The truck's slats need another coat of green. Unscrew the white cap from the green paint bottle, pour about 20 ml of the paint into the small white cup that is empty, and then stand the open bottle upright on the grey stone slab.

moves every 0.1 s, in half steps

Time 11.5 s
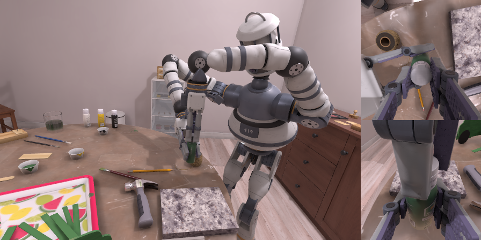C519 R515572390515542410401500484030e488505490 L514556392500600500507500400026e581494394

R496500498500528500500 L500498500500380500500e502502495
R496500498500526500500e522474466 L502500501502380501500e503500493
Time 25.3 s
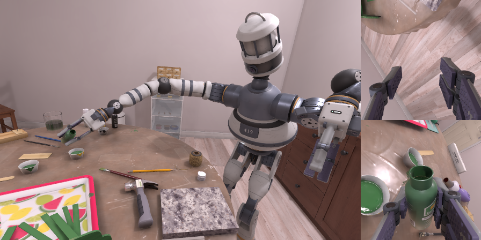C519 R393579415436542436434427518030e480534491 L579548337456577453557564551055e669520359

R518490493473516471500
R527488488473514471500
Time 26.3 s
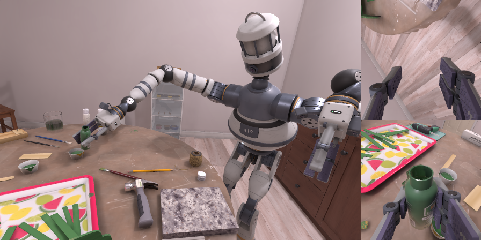C519 R418573402447544428416485553030e483518493 L579547337456577453557564551055e669520359

R597488444479496473500e508476497
R605492439485490480500
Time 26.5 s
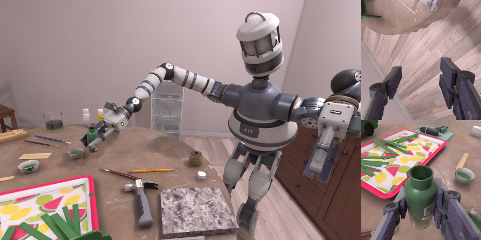C519 R427573397451543424415496553030e484515492 L579548337457577453557564551055e669520359

R609492436491484490500
R610498439496480494500
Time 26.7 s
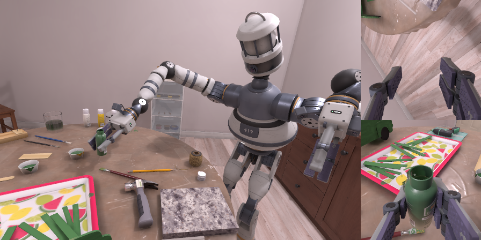C519 R437572391456542421412499548030e485513491 L579548337456577453557564551054e669520359

R611500437499478497500
R608500438500478500500
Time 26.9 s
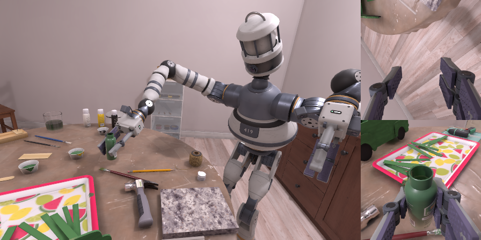C519 R448572385462542418409500542030e485512489 L579548337457577453557564551054e669520359

R611500437500478500500
R610500439500478500500e513488455
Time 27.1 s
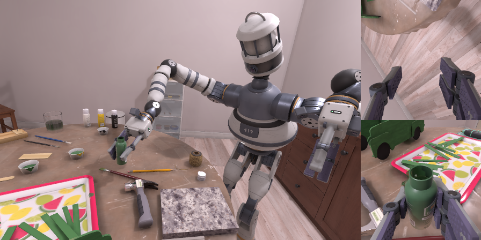C519 R459572379468542415407500536030e486511485 L579548337457577453557564551054e669520359

R610498439500478500500e515490452
R609498441500478500500e517490451
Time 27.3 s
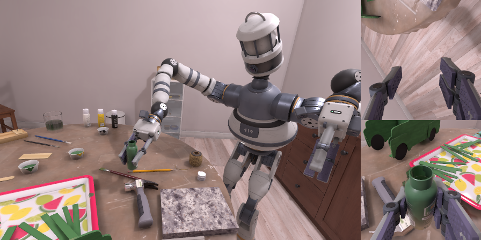C519 R469572373473543413404500529030e488510480 L579548337457577453557564551054e669520359

R610500439500478500500e519494447
R606500442500478500500e522494446
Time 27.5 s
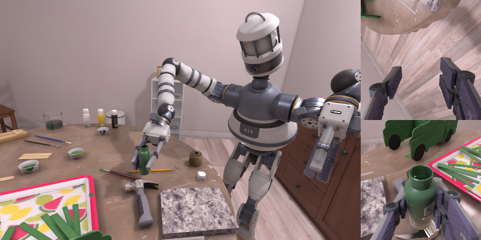C519 R477572369478543412403500524030e490509475 L579548337457577453557564551054e669520359

R609500441500478500500e522498444
R608500443500478500500e524500445
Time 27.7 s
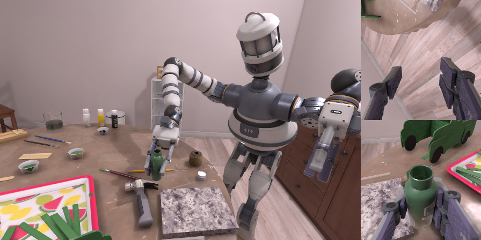C519 R490572362486543411401499515030e492508470 L579547337456577453557564551055e669520359

R610502439498478499500e528504440
R606508444499480497500e531508439
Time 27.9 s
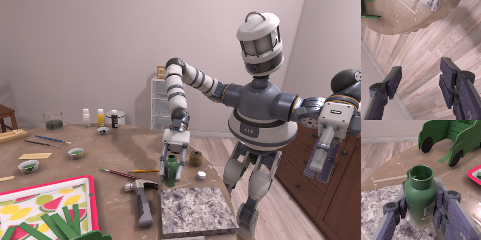C519 R501572356492542410400500508030e495508464 L579548337457577453557564551055e669520359

R592522449500484500500e525522443
R574538461500488500500e518536449
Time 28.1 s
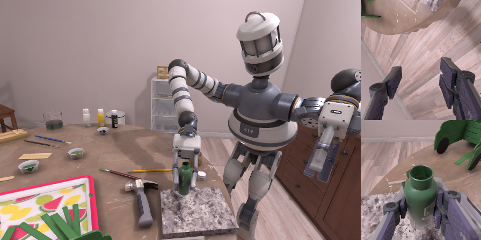C519 R510575351497543410400500503030e498509458 L579547337456577453557564551055e669520359

R545546476e510538463
R525542487
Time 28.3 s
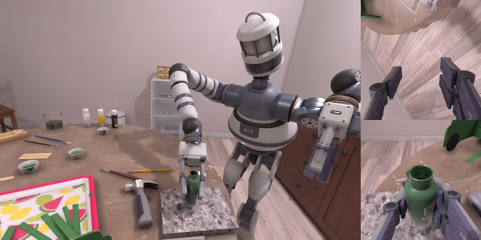C519 R514579349499543410400500502030e499513454 L579548337457577453557564551054e669520359

R509528495
R503520497
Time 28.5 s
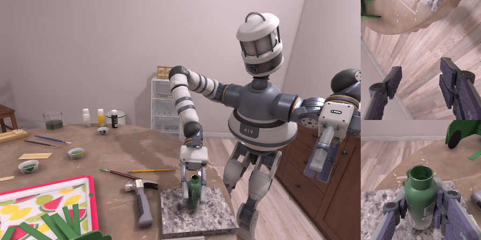C519 R515582349499542409400500502030e499516452 L579547337456577453557564551055e669520359

hold
R500504500
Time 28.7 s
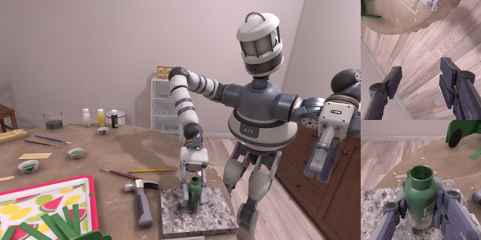C519 R515583348499542409400500501030e499517452 L579548337456577453557564551054e669520359

hold
hold
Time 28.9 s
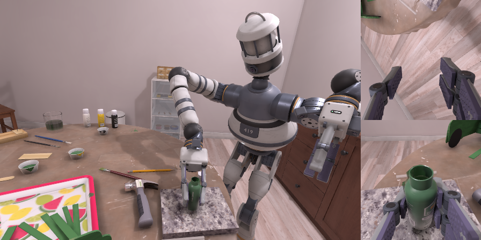C519 R515583349499542409400500502030e499517452 L579548337456577453557564551054e669520359

hold
hold
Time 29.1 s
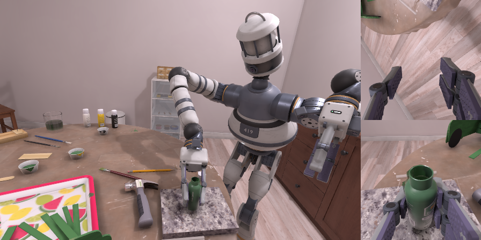C519 R515583349499542409400500502030e499517452 L579548337456577453557564551054e669520359

hold
hold
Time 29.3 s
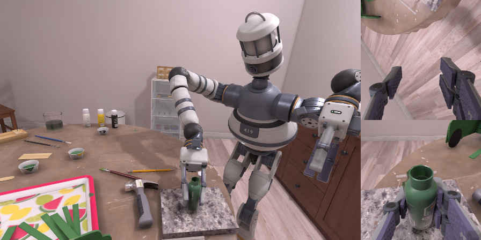C519 R515583349499542409400500502030e499517452 L579548337456577453557564551054e669520359

hold
hold
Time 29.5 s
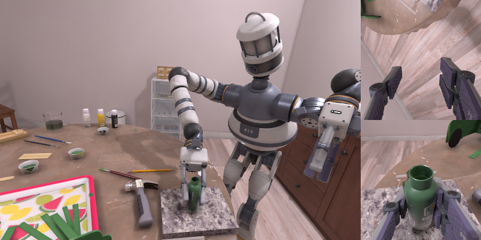C519 R515583349499542409400500502030e499517452 L579548337456577453557564551054e669520359

hold
hold
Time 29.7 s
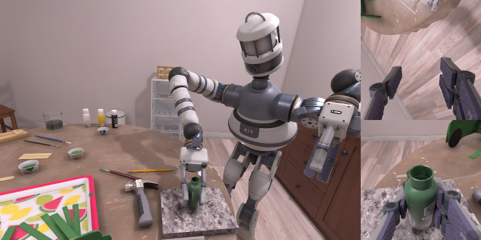C519 R515583349499542409400500502030e499517452 L579548337456577453557564551054e669520359

hold
hold
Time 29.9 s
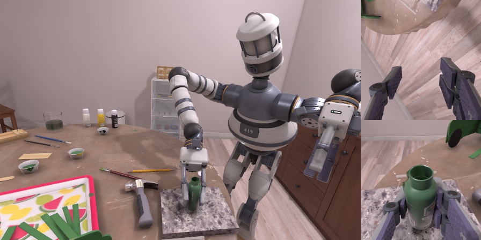C519 R515583349499542409400500502030e499517452 L579548337456577453557564551054e669520359

hold
hold
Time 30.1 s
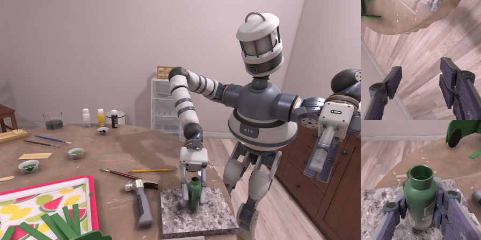C519 R515583349499542409400500502030e499517452 L579548337456577453557564551054e669520359

hold
hold
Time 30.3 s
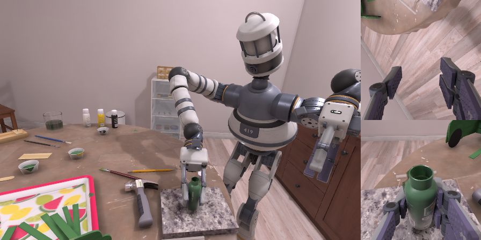C519 R515583349499542409400500502030e499517452 L579548337456577453557564551054e669520359

hold
hold
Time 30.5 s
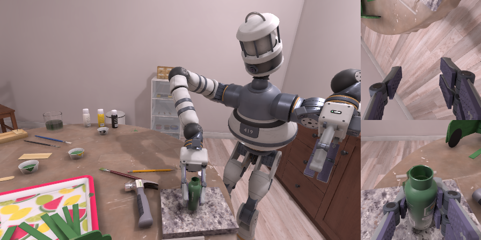C519 R515583349499542409400500502030e499517452 L579548337456577453557564551054e669520359

hold
hold
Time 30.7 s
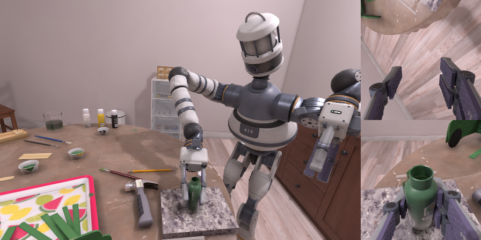C519 R515583349499542409400500502030e499517452 L579548337456577453557564551054e669520359

hold
hold
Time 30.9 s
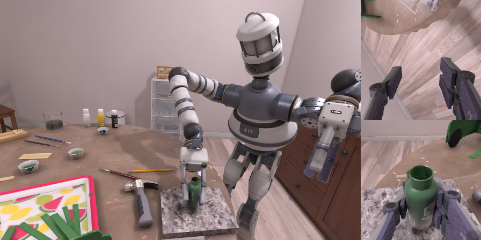C519 R515583349499542409400500502030e499517452 L579548337456577453557564551054e669520359

hold
R500500500500500500540
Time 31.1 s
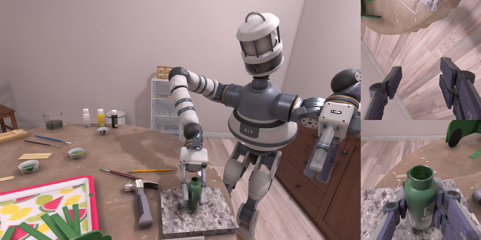C519 R515583349499542409400500502030e499517452 L579548337456577453557564551054e669520359

hold
hold
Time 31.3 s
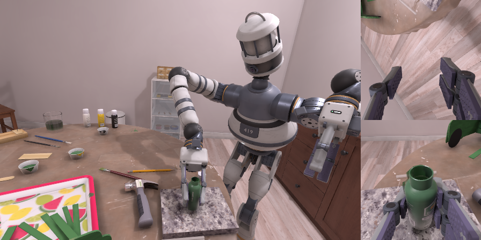C519 R515583349499542409400500502030e499517452 L579548337456577453557564551054e669520359

hold
hold
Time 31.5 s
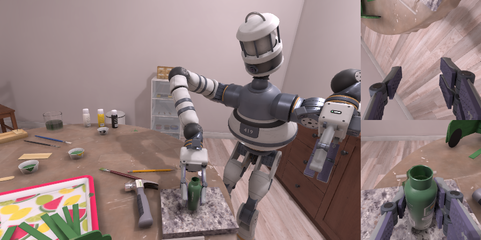C519 R515583349499542409400500502035e499517452 L579548337456577453557564551054e669520359

hold
hold
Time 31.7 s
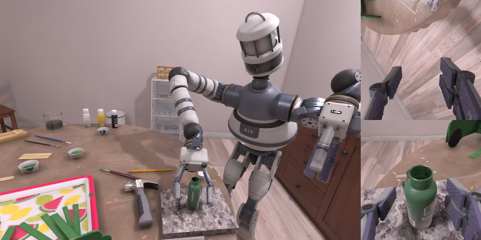C519 R515583349499542409400500502071e499517452 L579548337456577453557564551054e669520359

hold
R500498504
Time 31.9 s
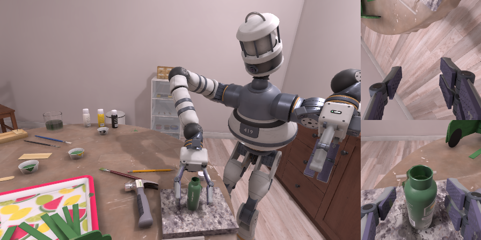C519 R515583349499542409400500502071e499517452 L579548337456577453557564551054e669520359

R501490522
R501478542
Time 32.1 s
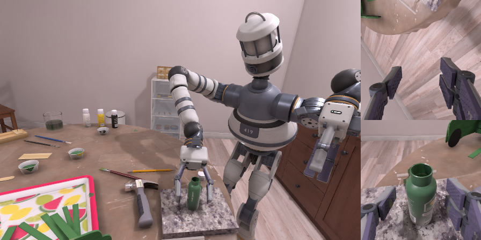C519 R515582350499543410400500502071e499516453 L579548337456577453557564551054e669520359

R499462561
R501450572
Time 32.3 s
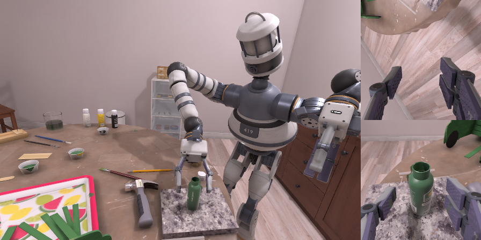C519 R515578358498542409400500502071e497512457 L579548337456577453557564551054e669520359

R501438572
R502434564
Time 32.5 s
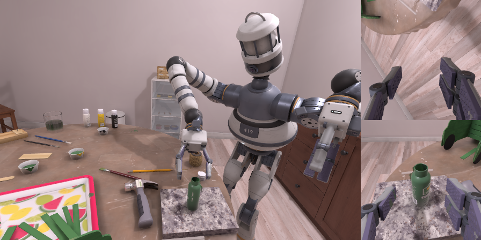C519 R515573363498542409400500502071e496507464 L579548337456577453557564551054e669520359

R501438553e507442558
R500452539e509454545
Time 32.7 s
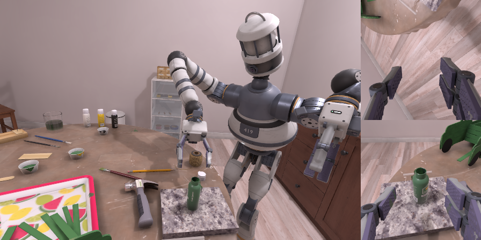C519 R515567369498542409400500502071e496501470 L579548337456577453557564551054e669520359

R502472521e506474527
R499488506e502490510
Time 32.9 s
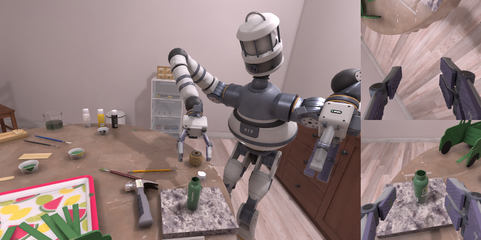C519 R515564371499542409400500502071e497498473 L579548337456577453557564551054e669520359

Re502498501
hold
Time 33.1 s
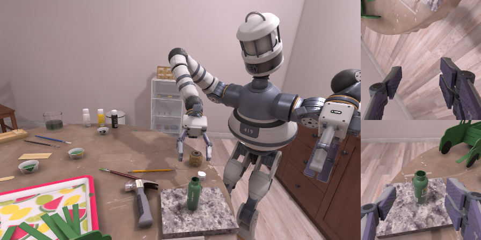C519 R515563371499542409400500502071e497497473 L579548337456577453557564551054e669520359

hold
hold
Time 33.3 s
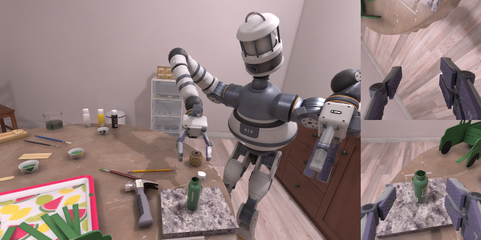C519 R515563371499542409400500502071e497498473 L579548337456577453557564551054e669520359

hold
hold
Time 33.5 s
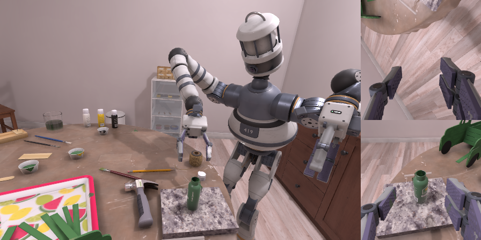C519 R515563371499542409400500502071e497497473 L579548337456577453557564551054e669520359

hold
hold
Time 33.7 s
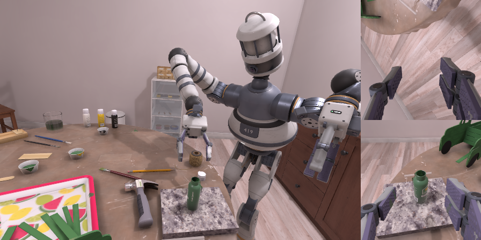C519 R515563371499542409400500502071e497497473 L579548337456577453557564551054e669520359

hold
hold
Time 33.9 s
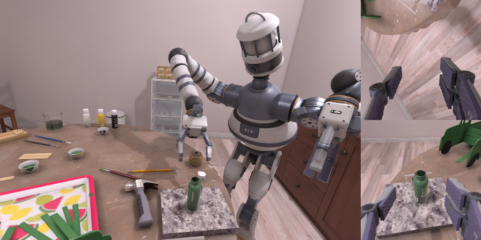C519 R515563371499542409400500502071e497498473 L579548337456577453557564551054e669520359

hold
hold
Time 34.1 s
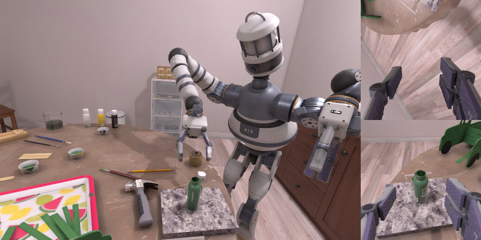C519 R515563371499542409400500502071e497498473 L579548337456577453557564551054e669520359

hold
hold
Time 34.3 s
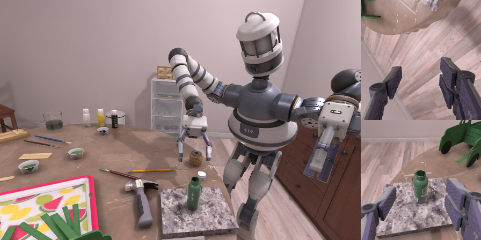C519 R515563371499542409400500502071e497498473 L579548337456577453557564551054e669520359

hold
hold
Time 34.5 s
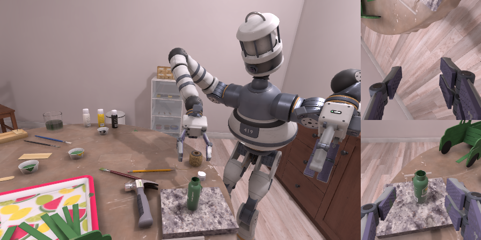C519 R515563371499542409400500502071e497498473 L579548337456577453557564551054e669520359

done
